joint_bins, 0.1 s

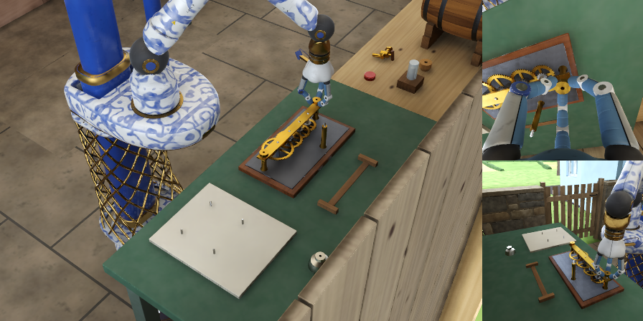R joints -48 35 -15 97 11 49 -14, 446 294 914, 0 0 -100, 73 68 0, 20, tips 0 -18 146, 16 9 146, -16 9 146. Torso joints 532. Base. Camera 1177 -971 2094, -45 55 -70, 79 61 -4

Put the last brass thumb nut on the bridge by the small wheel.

128 129 128 129 128 127 128 9 128 128 128 128 128 128 128 128 128 128 128 128 128
